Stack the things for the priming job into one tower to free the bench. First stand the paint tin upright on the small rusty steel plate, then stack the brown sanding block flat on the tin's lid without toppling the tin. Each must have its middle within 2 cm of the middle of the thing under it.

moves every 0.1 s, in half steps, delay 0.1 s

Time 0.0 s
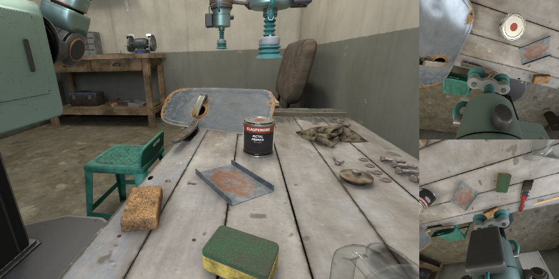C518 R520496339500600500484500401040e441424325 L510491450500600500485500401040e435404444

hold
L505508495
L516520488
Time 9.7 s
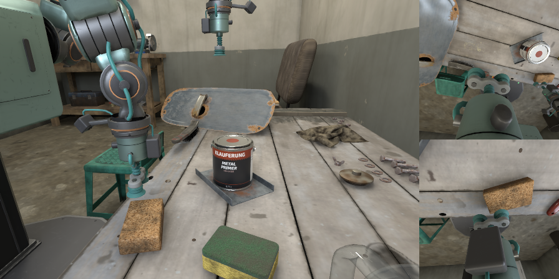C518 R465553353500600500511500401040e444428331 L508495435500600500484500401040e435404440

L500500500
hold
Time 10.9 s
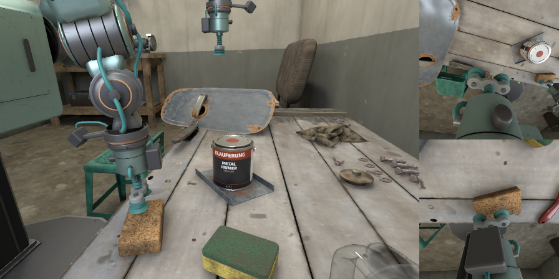C518 R469555344507600501513500401040e445428326 L508495435500600500484500401040e435404440

R507510479
R505518489
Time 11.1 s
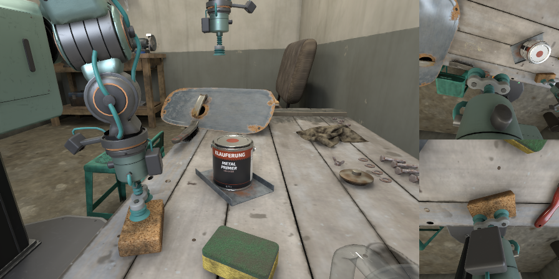C518 R470556341509600501513500401040e446429324 L508495435500600500484500401040e435404440

R502526498500500498500
R500526500
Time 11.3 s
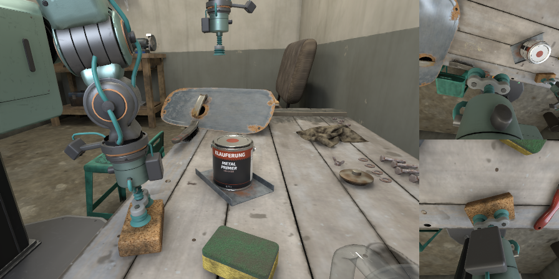C518 R470557341509600501513500401040e447430323 L508495435500600500484500401040e435404440

R500518500500500500460
R500510500
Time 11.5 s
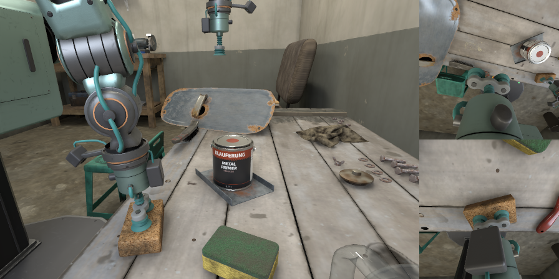C518 R470560341510599501513500401040e448433323 L508495436500600500484500401040e435404440

hold
hold
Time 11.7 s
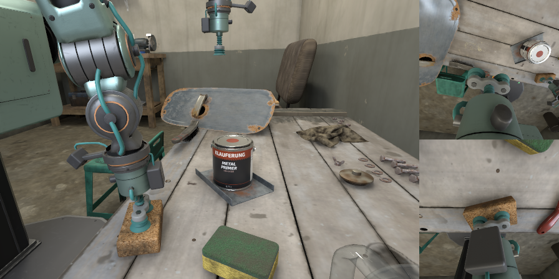C518 R470561341510600501513500401000e449434323 L508495435500600500484500401040e435404440

R498502500
hold
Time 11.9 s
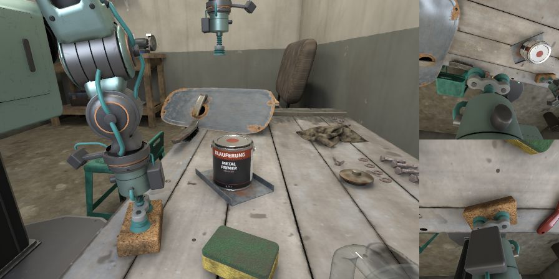C518 R470561341510600501513500401000e449434323 L508495436500600500484500401040e435404440

hold
R500502500e503504492
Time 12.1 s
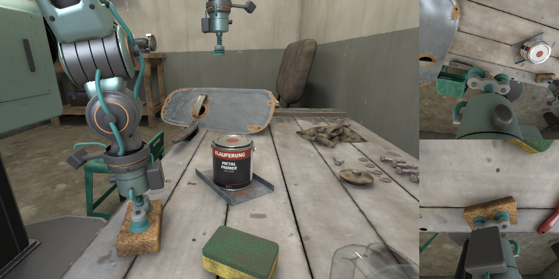C518 R470561341510600501513500401000e449434323 L508495436500600500484500401040e435404440

Re509512460
Re516526427
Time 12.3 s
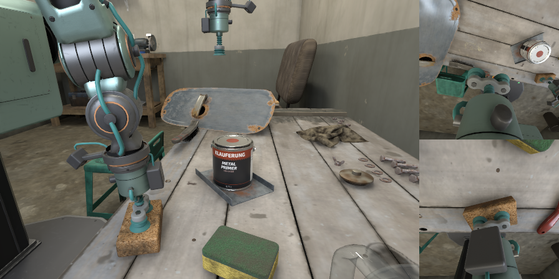C518 R470561341510600501513500401000e449434323 L508495436500600500484500401040e435404440

Re518538411
Re518546411
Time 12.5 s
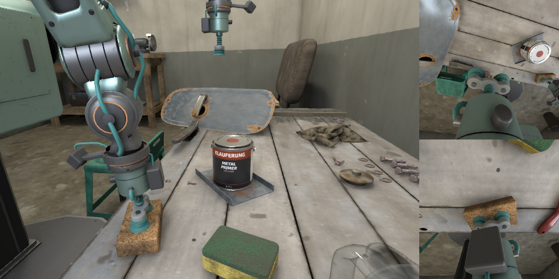C518 R470561341509600501513500401000e451436316 L508495436500600500484500401040e435404440

R500502502e517554415
Re513562421
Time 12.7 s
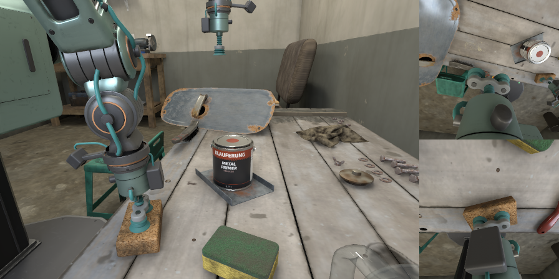C518 R470561341509600501513500401000e452441306 L508495435500600500484500401040e435404440

R502500500e509562430
R502486500e500530454
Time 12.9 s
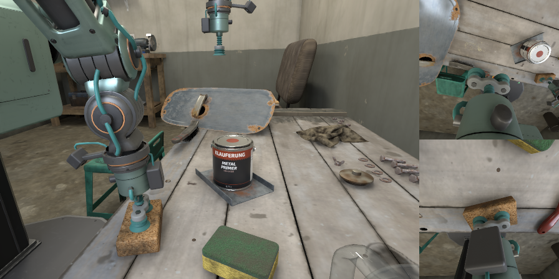C518 R470561341509600501513500401000e454447298 L508495436500600500484500401040e435404440

R504470501500500498500e493494481
R507448507e485466496
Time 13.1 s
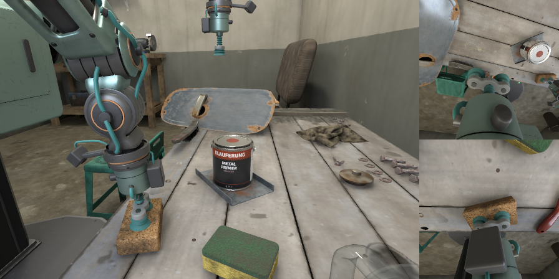C518 R470559340509600502513500401000e454451292 L508495435500600500484500401040e435404440

R512432513
R521420521
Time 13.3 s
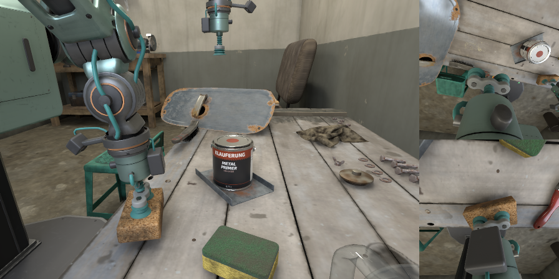C518 R471553341510600501513500401000e453448292 L508495436500600500484500401040e435404440

R533414534
R543416545
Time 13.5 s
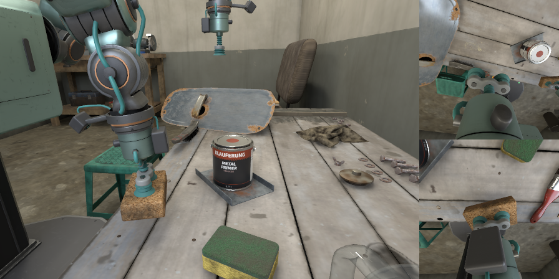C518 R473547343510600501513500401000e450442293 L508495435500600500484500401040e435404440

R552424551
R559438559
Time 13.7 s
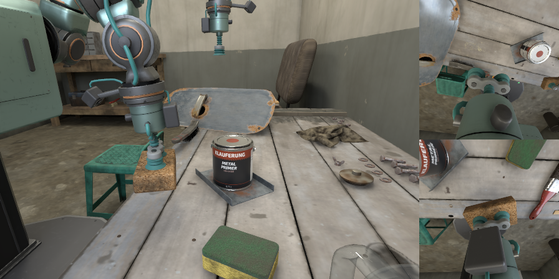C518 R478536349510600501513500401000e448437296 L508495436500600500484500401040e435404440

R565450564
R570466571e514506573
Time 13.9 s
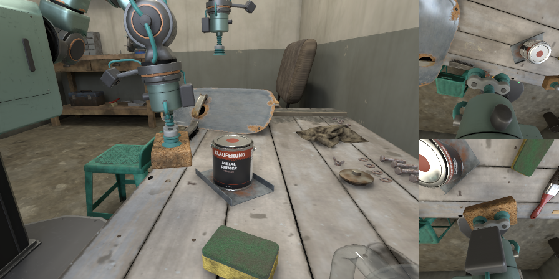C518 R483531354509600501513500401000e448434302 L508495435500600500484500401040e435404440

R573482575e519520580
R573494575e520528588
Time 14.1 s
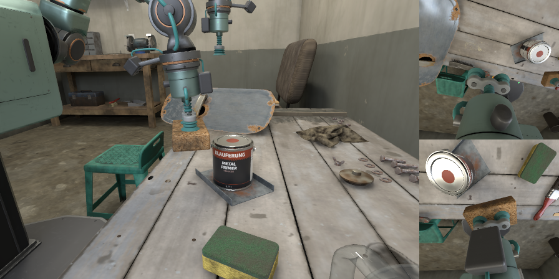C518 R493526363509600501513500401000e449434310 L508495435500600500484500401040e435404440

R573498573
R563504564
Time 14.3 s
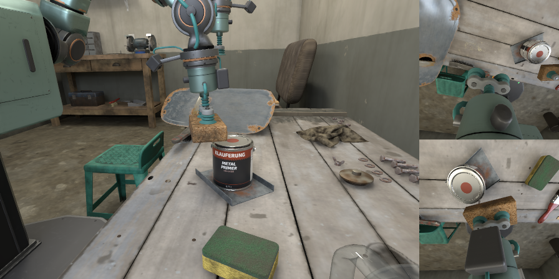C518 R500525371509600501513500401000e451437320 L508495435500600500484500401040e435404440

R554506553
R539510537
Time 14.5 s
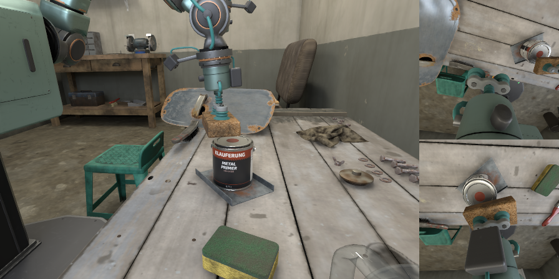C518 R507526378509600501513500401000e452440329 L508495436500600500484500401040e435404440

R525510523
R512510511
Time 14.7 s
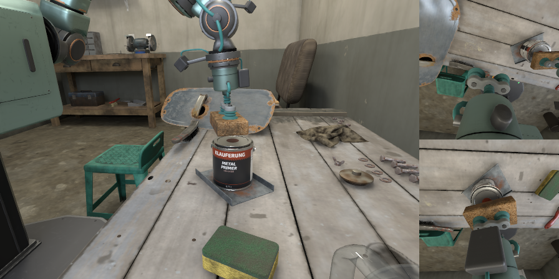C518 R510526381509600501513500401000e453444336 L508495436500600500484500401040e435404440

R505506503
R502504502
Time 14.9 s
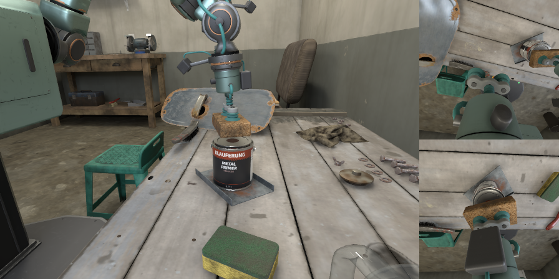C518 R511528382509600501513500401000e453445337 L508495435500600500484500401040e435404440

hold
hold
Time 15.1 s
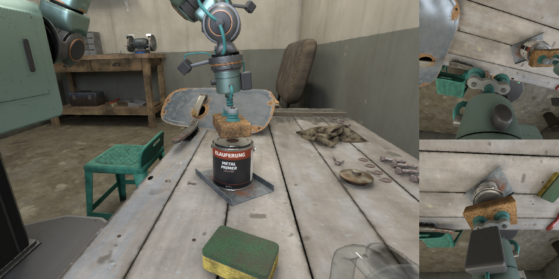C518 R511528382510600501513500401000e453446338 L508495435500600500484500401040e435404440

hold
R504508499
R506520501
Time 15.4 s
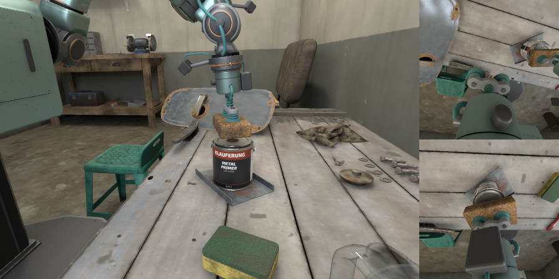C518 R511528382510600501513500401000e453446338 L508495435500600500484500401040e435404440

R506526501
R504524499
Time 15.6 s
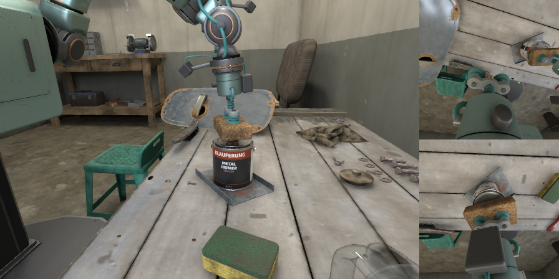C518 R512530382510600501513500401000e454447338 L508495435500600500484500401040e435404440

R500520500
R500516500
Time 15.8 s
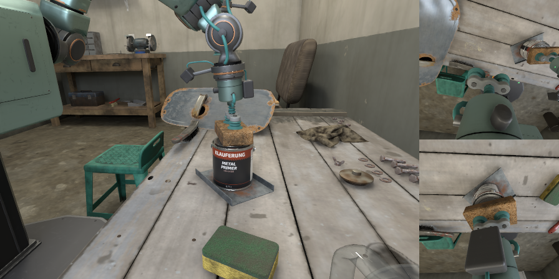C518 R513533382510600501513500401000e455449339 L508495436500600500484500401040e435404440

R500510500
hold
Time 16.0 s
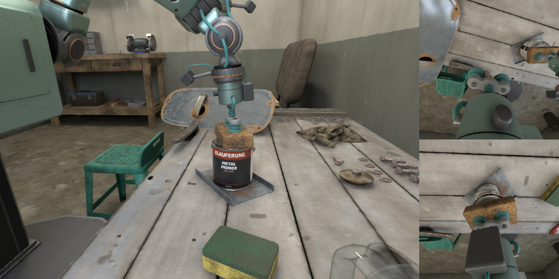C518 R513534382510600502513500401000e455449338 L508495435500600500484500401040e435404440

hold
R500510500500500500530
hold
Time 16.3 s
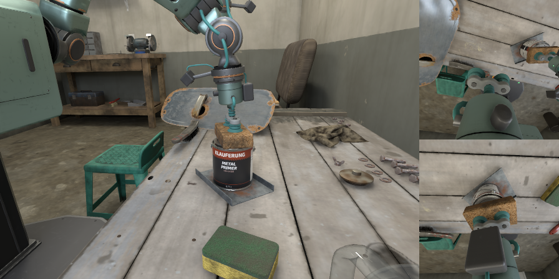C518 R513534382510600502513500401000e455450339 L508495435500600500484500401040e435404440

hold
hold
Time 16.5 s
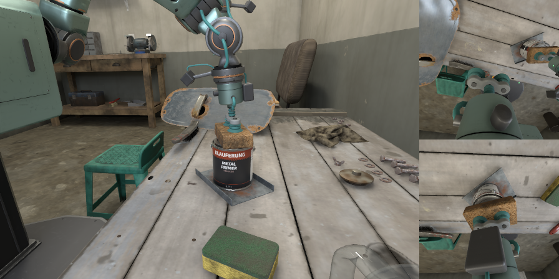C518 R513534382510600502512500401000e455450339 L508495435500600500484500401040e435404440

hold
hold
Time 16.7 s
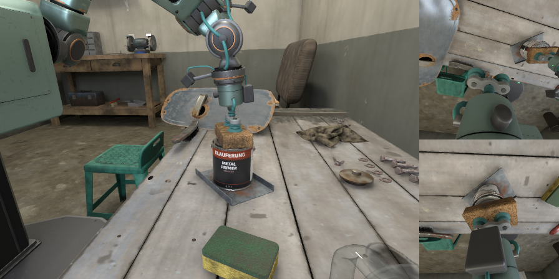C518 R513535382510600501512500401040e455450339 L508495436500600500484500401040e435404440

R500496500
R500484500
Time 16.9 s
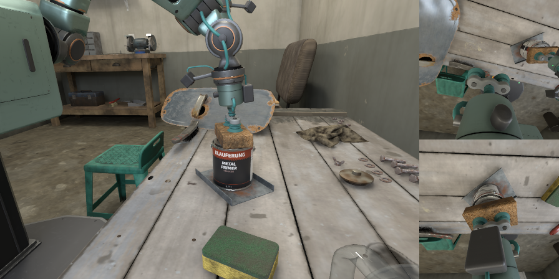C518 R513535382510600501512500401040e455450338 L508495435500600500484500401040e435404440

R498466500
R494450499
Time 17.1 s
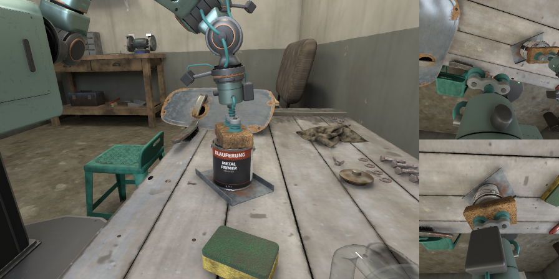C518 R513533382510600501512500401040e455449338 L508495435500600500484500401040e435404440

R487434496
R479424491
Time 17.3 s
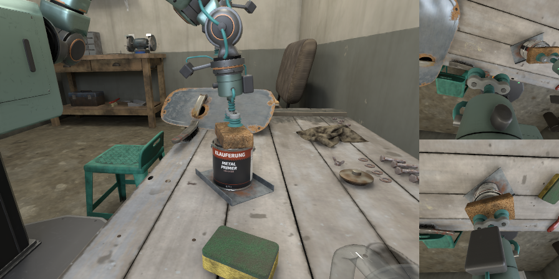C518 R512528382510600502513500401040e453446338 L508495436500600500484500401040e435404440

R472424488
R468434488
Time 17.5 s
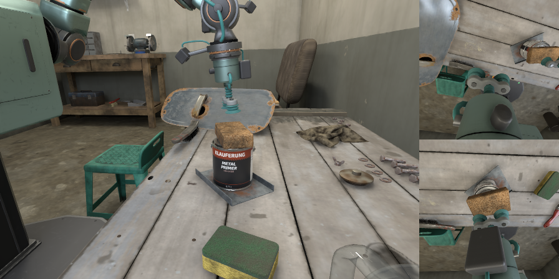C518 R510520381510599502512500401040e451440336 L508495436500600500484500401040e435404440

R470450488
R476464489
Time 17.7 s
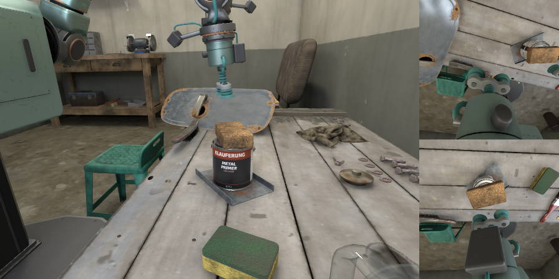C518 R507513380510599502513500401040e448434334 L508495435500600500484500401040e435404440

R485478494
R494490497e499498494
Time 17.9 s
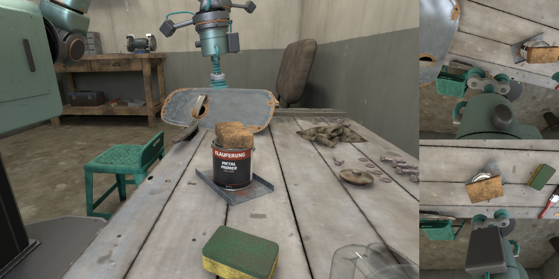C518 R504510379510599502513500401040e446431331 L508495435500600500484500401040e435404440

Re504504497
hold
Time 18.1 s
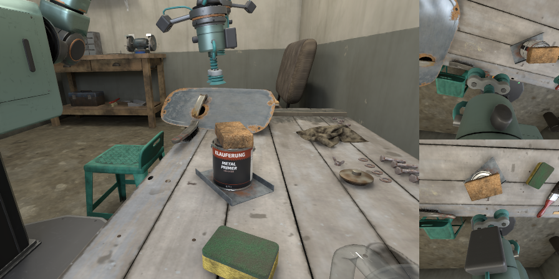C518 R503507379510599502513500401040e446430331 L508495435500600500484500401040e435404440

hold
hold
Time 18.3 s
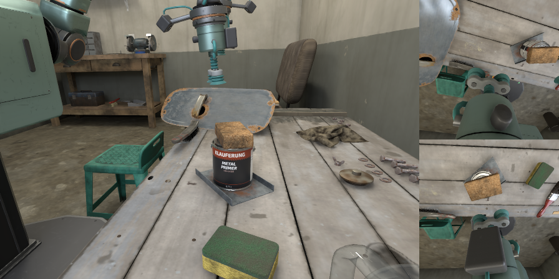C518 R503507379510600502512500401040e446431330 L508495435500600500484500401040e435404440

hold
hold
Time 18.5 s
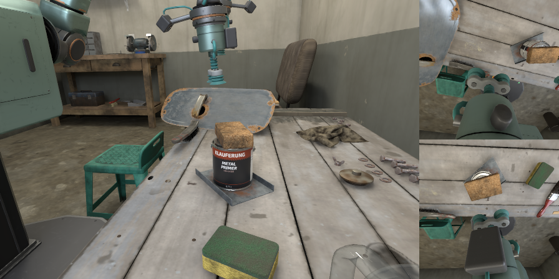C518 R503508379510600502513500401040e446431331 L508495436500600500484500401040e435404440

hold
hold
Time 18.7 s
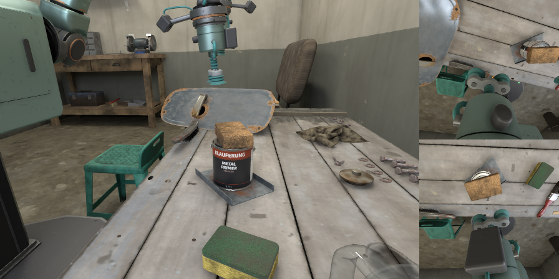C518 R503508379510600502513500401040e446431331 L508495435500600500484500401040e435404440

hold
hold
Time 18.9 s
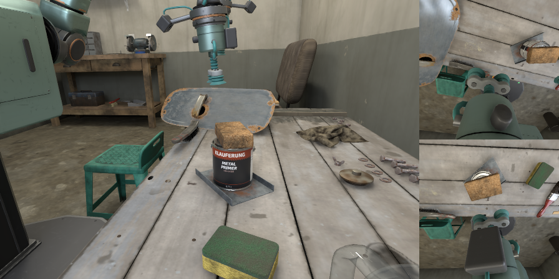C518 R503508379510600502513500401040e446431331 L508495435500600500484500401040e435404440

done
